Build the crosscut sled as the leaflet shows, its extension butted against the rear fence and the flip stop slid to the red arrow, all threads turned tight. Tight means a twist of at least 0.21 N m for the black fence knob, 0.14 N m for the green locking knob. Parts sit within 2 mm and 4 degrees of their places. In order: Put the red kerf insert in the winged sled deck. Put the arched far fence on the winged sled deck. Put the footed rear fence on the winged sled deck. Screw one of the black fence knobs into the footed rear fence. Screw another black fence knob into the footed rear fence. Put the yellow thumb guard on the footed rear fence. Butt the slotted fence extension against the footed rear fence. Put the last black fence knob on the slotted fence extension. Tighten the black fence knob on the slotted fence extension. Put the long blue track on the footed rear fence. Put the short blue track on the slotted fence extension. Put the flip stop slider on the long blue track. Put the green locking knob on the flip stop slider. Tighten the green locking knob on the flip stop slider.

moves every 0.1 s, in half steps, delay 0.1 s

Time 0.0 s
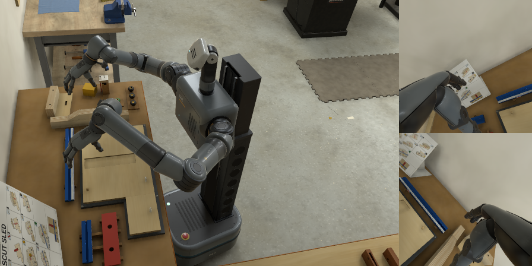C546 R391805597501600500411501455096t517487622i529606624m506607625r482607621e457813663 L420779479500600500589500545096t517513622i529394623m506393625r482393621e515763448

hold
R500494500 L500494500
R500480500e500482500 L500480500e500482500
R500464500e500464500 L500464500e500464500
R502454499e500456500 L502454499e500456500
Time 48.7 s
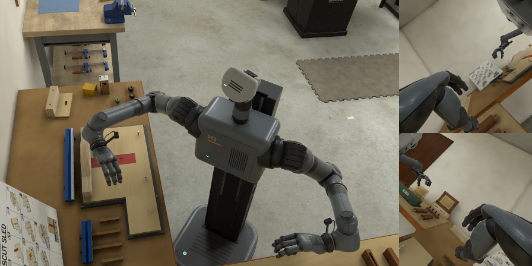C546 R446814478531574441534433434046t516515623i526577624m506578624r485578621e477808585 L601814410434574491574567510066t517494624i527412625m506412625r484411621e662817498

B508500416
B508500417
B507500417
B507500420
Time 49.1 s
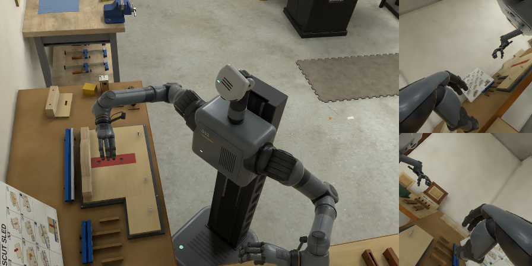C546 R437814510513574434514433427046t516515623i526577624m506578624r485578621e495808603 L567814402434574510573567488066t517494624i527412625m506412625r484411621e651817471

B507500424
B507500426
B506500430
B506500435
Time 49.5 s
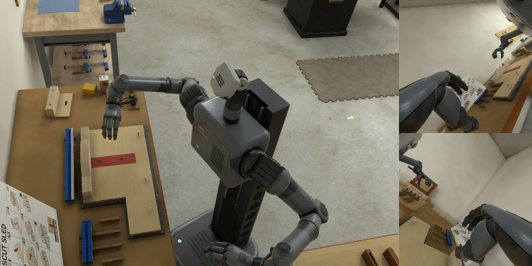C546 R437814538498574433498433426046t516515623i526577624m506578624r485578621e514808615 L539814402438574525569567472066t517494624i527412625m506412625r484411621e636817451

B506500440
B505500445
B504500451
L503500501 B504500457
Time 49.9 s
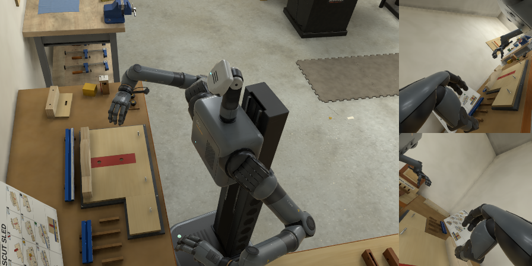C546 R441814558486574434484433427046t516515623i526577624m506578624r485578621e532808621 L517814407443574535563567460066t517494624i527412625m506412625r484411621e621817437

B504500463
R499500498 B503500470
B502500476
L502500499 B502500483
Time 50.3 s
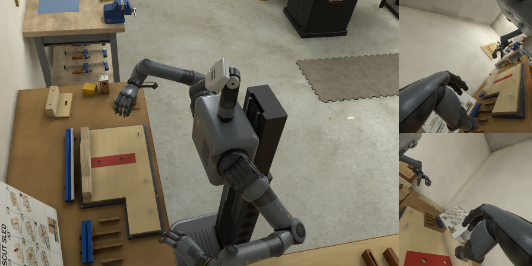C546 R445814570479574436477433430046t516515623i526577624m506578624r485578621e543808623 L505814412448574541558567454066t517494624i527412625m506412625r484411621e611817430

R499498498 B501500490
hold
hold
hold
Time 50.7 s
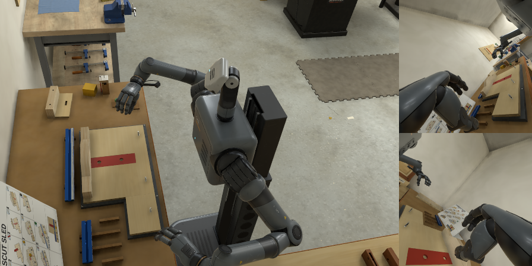C546 R446814573477574437475433430046t516515623i526577624m506578624r485578621e546808623 L502814413449574543557567452066t517494624i527412625m506412625r484411621e607817428

L493502486499494498500 B500500500
L484502470498488496500
L473504453496478495500
L465508437495468494500
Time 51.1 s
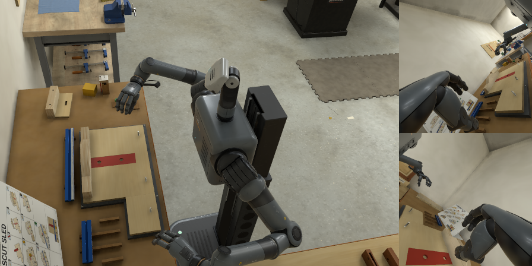C546 R446814573477574437475433430046t516515623i526577624m506578624r485578621e546808623 L499815409447576539561565455066t517494624i527412625m506412625r484411621e607817427

L458510422495456489500
L455512415493446486500
L453514416492444484500e512464470
L454512418495442485500
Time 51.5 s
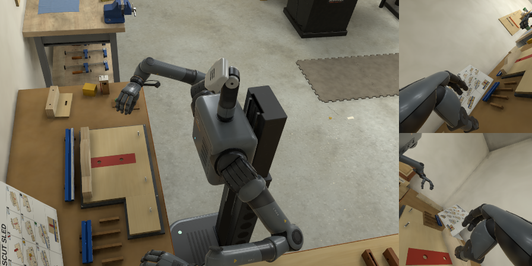C546 R446814573477574437475433430046t516515623i526577624m506578624r485578621e546808623 L490818390446582517579557477066t517494624i527412625m506412625r484411621e606815422

L456512421498442486500
L455512424498444486500e480484463
L456512426499444485500e456518468
L456512426502442486500
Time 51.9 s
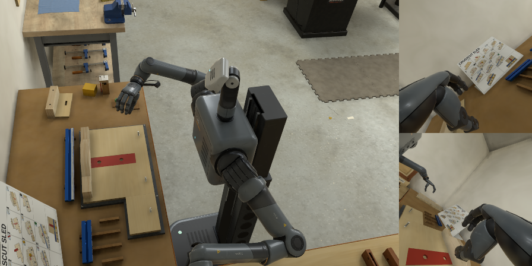C546 R446814573477574437475433430046t516515623i526577624m506578624r485578621e546808623 L480821372455589495588546512066t517494624i527412625m506412625r484411621e604807413

L456514426502440486500
L457514428504442485500
L457514429507442486500
L458516427507442488500
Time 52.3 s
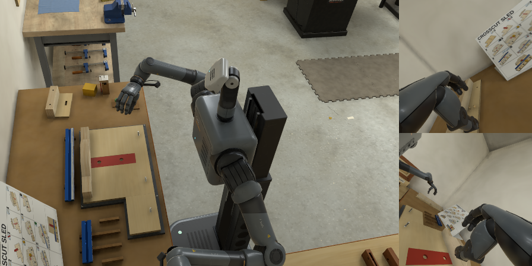C546 R446814573477574437475433430046t516515623i526577624m506578624r485578621e546808623 L471825356471594482579534551066t517494624i527412625m506412625r484411621e588816406

L458516427508442489500
L459518429511442490500
L459518429514442491500
L462520430514444491500
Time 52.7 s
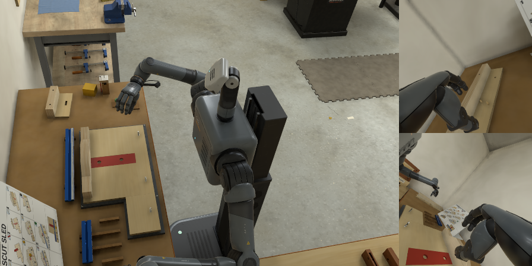C546 R446814573477574437475433430046t516515623i526577624m506578624r485578621e546808623 L463829340488597482552522583066t517494624i527412625m506412625r484411621e565819400

L462520430514444493500
L462522430513442496500
L464524435514444498500
L470526441513450498500
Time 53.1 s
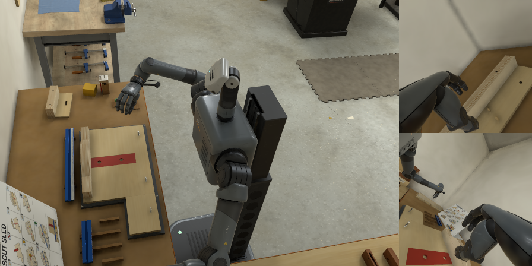C546 R446814573477574437475433430046t516515623i526577624m506578624r485578621e546808623 L455834325498600491513509599066t517494624i527412625m506412625r484411621e539814397

L477526456509466500500
L486522471503480501500
L495514485
L498506496500498500500
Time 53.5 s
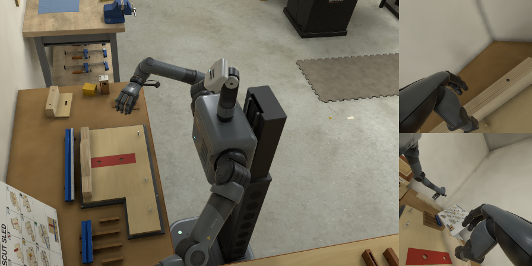C546 R446814573477574437475433430046t516515623i526577624m506578624r485578621e546808623 L450839317500600497490503599066t517494624i527412625m506412625r484411621e520804399

hold
hold
hold
L505518496
L508538489
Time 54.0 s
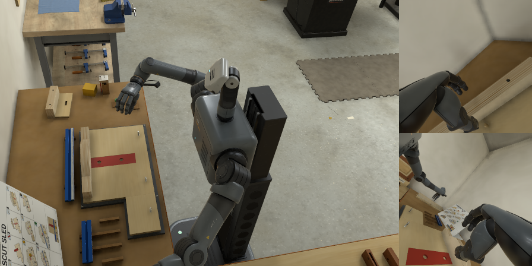C546 R446814573477574437475433430046t516515623i526577624m506578624r485578621e546808623 L450839317500600497490503599066t517494624i527412625m506412625r484411621e519804399

L508550489500502500500
L505550493
L503544496
L500532500
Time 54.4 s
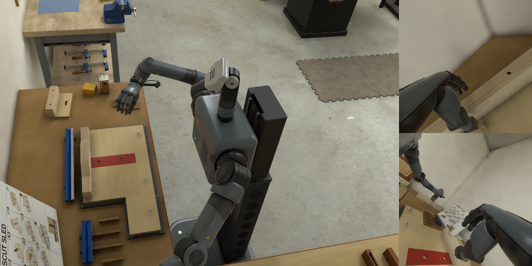C546 R446814573477574437475433430046t516515623i526577624m506578624r485578621e546808623 L452848315500600497491503600066t517494624i527412625m506412625r484411621e519806400

L498516501
L500504500
hold
hold
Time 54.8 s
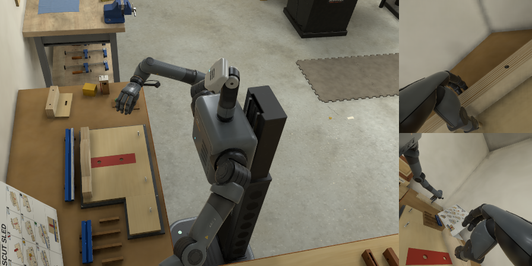C546 R446814573477574437475433430046t516515623i526577624m506578624r485578621e546808623 L452854315500600497491503600066t517494624i527412625m506412625r484411621e518806401

hold
Lt500497500i500504500m500506500r501506500
Lt500491500i499510500m500511500r501511500
Lt500490500i499511500m500512500r501512500
Lt500491500i499511500m500512500r501512500
Lt500491500i499512500m500512500r501512500
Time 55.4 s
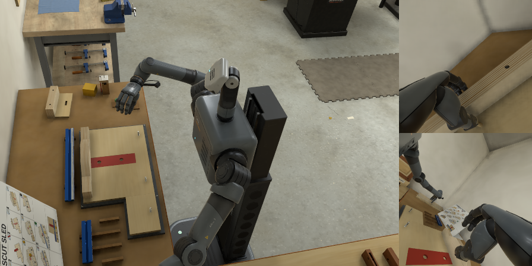C546 R446814573477574437475433430046t516515623i526577624m506578624r485578621e546808623 L452853315500600497491503600050t517488624i527421625m506421625r485421621e519806401

Lt500491500i499513500m500512500r501512500
Lt500490500i499507500m500506500r500505500
Lt500499499i500502499m500501499r500501500
Lt501487497i499507498m500504498r500503499
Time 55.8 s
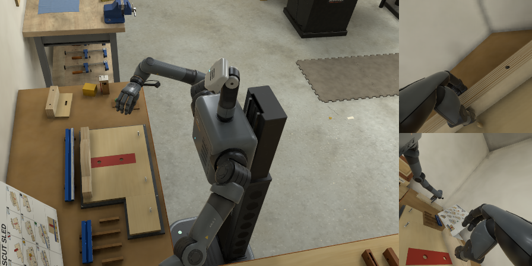C546 R446814573477574437475433430046t516515623i526577624m506578624r485578621e546808623 L452853315500600496491504600033t517482624i525431626m506432626r486432622e519806401

Lt502475493i499514496m500508497r500505499
Lt503467489i498519494m500510496r500506498
Lm500510496
Lt503466489i498520493m500512496
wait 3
L501478502
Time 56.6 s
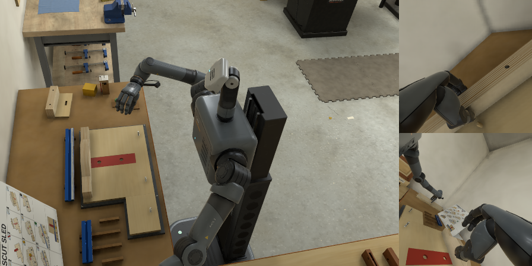C546 R446814573477574437475433430046t516515623i526577624m506578624r485578621e546808623 L452854315500600497491503600031t517480624i525433625m506432625r486432621e519806401

L502458504500504500500
L502430514498514501500
L509412533498522501500e555512480
L514410553500528500500e567514481
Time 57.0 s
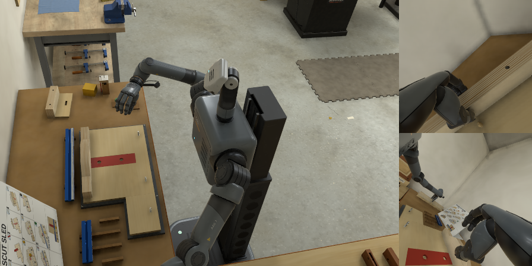C546 R446814572477574437475433430046t516515623i526577624m506578624r485578621e546808623 L452847316500600496496504600031t517480624i525433625m506433625r486433621e522807399

L517420567500534500500t503467489i499518494m500510496r500504499
L516436579502536499500
L516444585502536499500
L517450592502536499500
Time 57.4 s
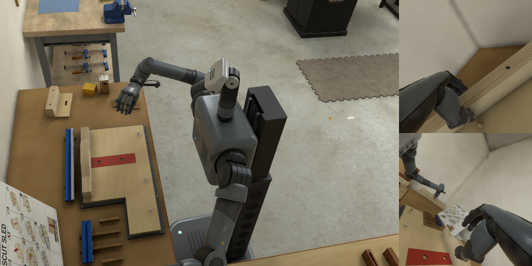C546 R446814573477574437475433430046t516515623i526577624m506578624r485578621e546808623 L455832330499600495520505598031t517480624i525433625m506433625r486433621e537812397

L517456596502536499500
L515460597502534499500
L512464599502532499500
L508468600503532501500e528512509
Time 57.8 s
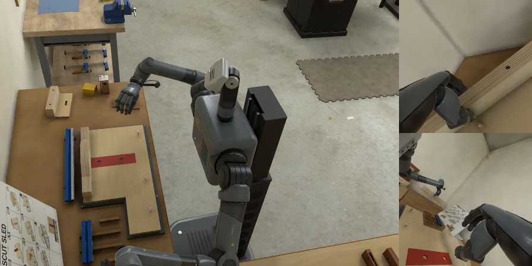C546 R446814573477574437475433430046t516515623i526577624m506578624r485578621e546808623 L458823350498600495545505589031t517480624i525433625m506433625r486433621e548817398

L506472601502532499500e523510507
L504474600502530499500t504468490m500510497e512510507
L500476602504528498500e503510507
L497478601504526498500
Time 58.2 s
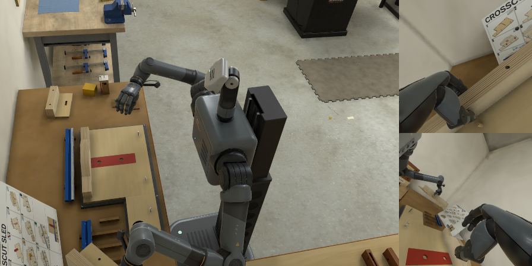C546 R446814573477574437475433430046t516515623i526577624m506578624r485578621e546808623 L460819371497600496565505576031t517480624i525433625m506433625r486433621e554820401

L494480603502526499500
L489482603502524499500
L487484602502520499500
L481484600502518499500t502469491i499517495
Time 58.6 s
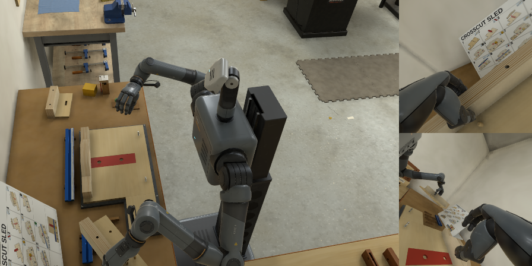C546 R446814573477574437475433430046t516515623i526577624m506578624r485578621e546808623 L459816394497600497578504562031t517480624i525433625m506433625r486433621e552822402

L479486599503516501500
L474488599503514501500
L471488598502510499500
L468490595502506499500r500503499
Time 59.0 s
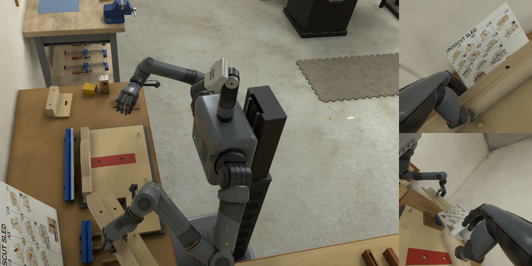C546 R446814573477574437475433430046t516515623i526577624m506578624r485578621e546808623 L454814415496600497585505552031t517481624i525433625m506433625r486433621e544823404

L465492594t502470491m500509497
L461494594
L458494593
L455494590e426488535
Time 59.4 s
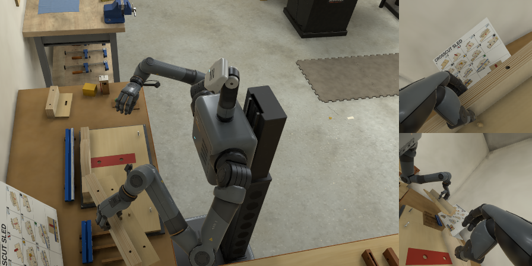C546 R446814573477574437475433430046t516515623i526577624m506578624r485578621e546808623 L446813436497600497586504550031t517481624i525433625m506433625r486433621e528822409

L453496587e428484539
L450496586e431486546
L448498585e436486551
L446500586e439482554
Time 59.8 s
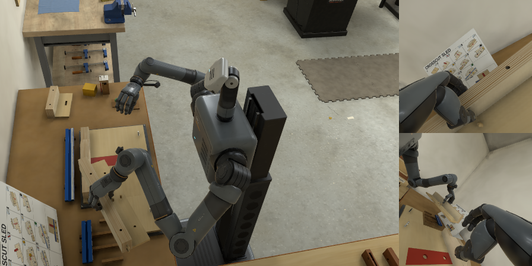C546 R446814573477574437475433430046t516515623i526577624m506578624r485578621e546808623 L437814454497600497586504550031t517481624i525433625m506433625r486433621e512819418

L444500582e444480554
L443502580e447476556
L445504575e455476555
L451504565e463478549
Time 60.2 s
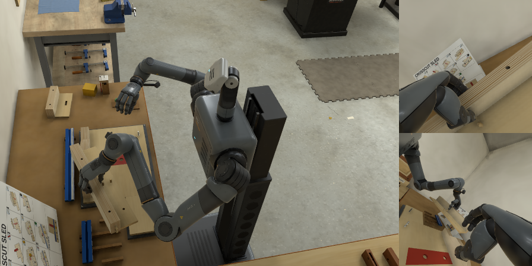C546 R446814573477574437475433430046t516515623i526577624m506578624r485578621e546808623 L423815475497600497586504550031t517481624i525433625m506433625r486433621e499814431

L459504553e468472531
L470508539e475470512
L479508526e484480508
L490502511e494492505
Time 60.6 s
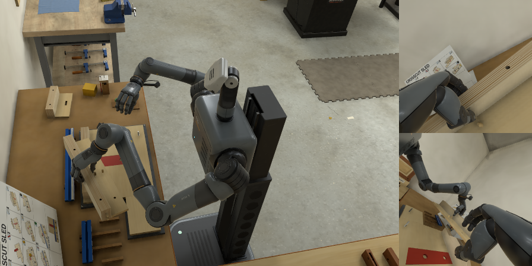C546 R446814573477574437475433430046t516515623i526577624m506578624r485578621e546808623 L413818487497600497586504550031t517481624i525433625m506433625r486433621e492808439

Le500498500
hold
L504494498502500499500
hold
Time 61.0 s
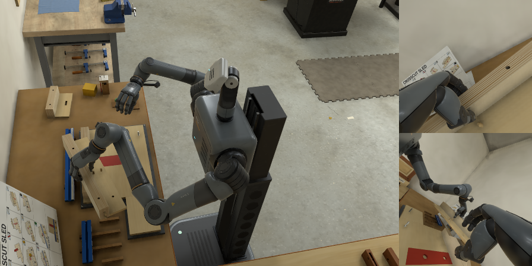C546 R446814573477574437475433430046t516515623i526577624m506578624r485578621e546808623 L412819489496600497586504550031t517481624i525433625m506433625r486433621e491808439

hold
hold
hold
L504492500
hold
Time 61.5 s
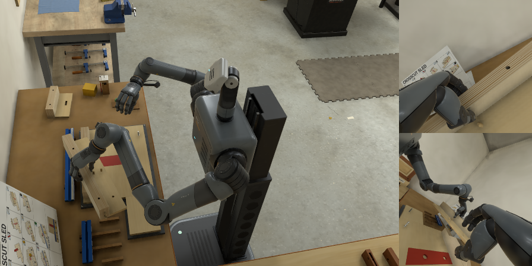C546 R446814573477574437475433430046t516515623i526577624m506578624r485578621e546808623 L412819489497600498586504550031t517481624i525433625m506433625r486433621e491808439

hold
L502492499
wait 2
B496500500
B485500500
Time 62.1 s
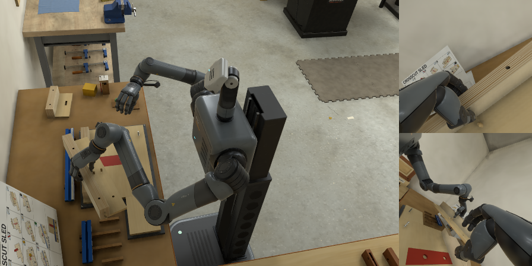C546 R446814573477574437475433430046t516515623i526577624m506578624r485578621e546808623 L412819489497600498586504550031t517481624i525433625m506433625r486433621e491808439

B470500500
B456500500
B448500500
B447500500
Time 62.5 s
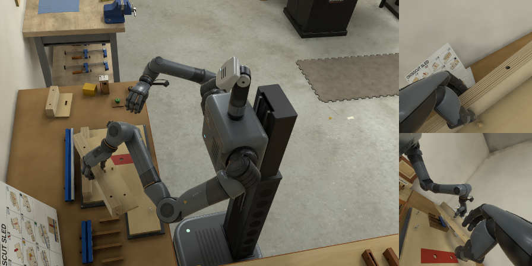C546 R460814577478574437475433430046t516515623i526577624m506578624r485578621e558808626 L426819493497600498586504550031t517481624i525433625m506433625r486433621e503808443

B452500501
Li499516495 B462500501
B475500501
B490500499
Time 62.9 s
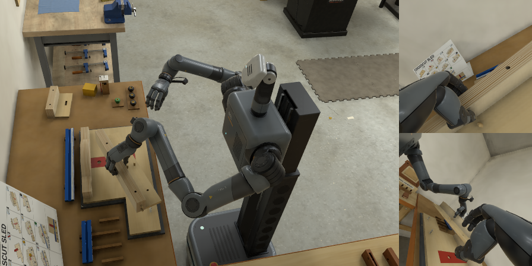C546 R479814582477574437475433430046t516515623i526577624m506578624r485578621e578808632 L445819498496600498586504550031t517481624i525433625m506433625r486433621e523808448

B499500489
B501500472
R499500503 L500496504 B500500453
R508498507 L507490510 B500500441
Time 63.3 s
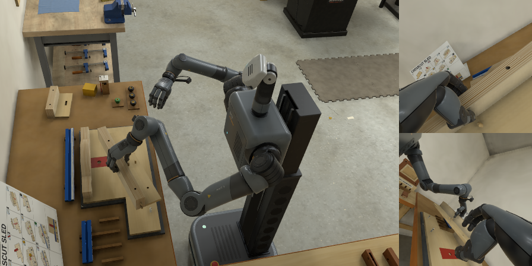C546 R483814587474575438471433431046t516515623i526577624m506578624r485578621e584808633 L445820504497600498589503546031t517481624i525433625m506433625r486433621e523808451

B500500436
B500500437
B500500444
B500500457
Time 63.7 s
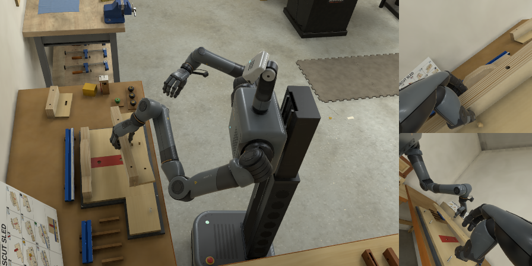C546 R498814608463574444459433438046t516515623i526577624m506578624r485578621e605808632 L445819534496600499596504528031t517481624i525433625m506433625r486433621e511808465

B500500473
L503492496 B500500489
R500498496
L499494494
